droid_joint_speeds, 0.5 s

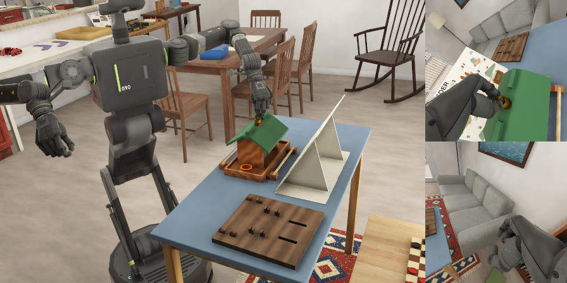R joints 26 90 -17 126 67 -58 73, 427 -347 341, 22 35 -91, 92 -38 8, 11, tips 18 29 107, 18 65 108, 7 44 74, -10 40 66, -21 39 60. L joints 74 107 -88 127 81 -39 8, 316 419 218, 0 0 -100, -97 26 0, 0, tips 18 -40 123, 23 -52 126, 6 -50 123, -10 -43 56, -22 -42 51. Torso joints 363. Base. Camera 1542 -494 860, -78 44 -44, 52 85 -8

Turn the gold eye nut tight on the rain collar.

[0.00, 0.00, 0.00, 0.00, 0.00, 0.00, 0.00, 0.88, 0.000, 0.000, 0.000, 0.000, 0.000, 0.000, 0.000, 0.000, 0.000, 0.000, 0.000, 0.000, 0.000, 0.000, 0.000, 0.08, -0.18, 0.00, -0.40, 1.02, -0.36, -1.67, 1.00, -0.002, -0.002, 0.000, 0.000, 0.003, 0.000, 0.000, 0.002, 0.001, 0.000, 0.000, 0.000, 0.000, 0.000, 0.000, 0.000, 0.000, 0.000, 0.000]
